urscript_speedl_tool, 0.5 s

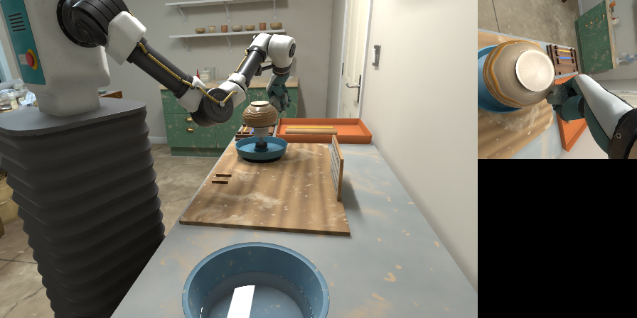R 150 229 1084, 38 93 -2, -44 19 88, 0, tips 16 47 120, 23 59 125, 4 56 124, -12 53 121, -27 55 109. Base. Camera 412, -2 36 93, 100 5 0

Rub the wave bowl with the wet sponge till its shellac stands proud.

speedl(in_tool([0.008, 0.007, -0.015, -0.01, -0.08, -0.03]), a=5)
rq_move(255)
set_thumb([0.000, 0.000, 0.000])
set_index([0.000, 0.000, 0.000])
set_middle([0.000, 0.000, 0.000])
set_ring([0.000, 0.000, 0.000])
set_little([0.000, 0.000, 0.000])
set_base([0.000, 0.000, -0.001])
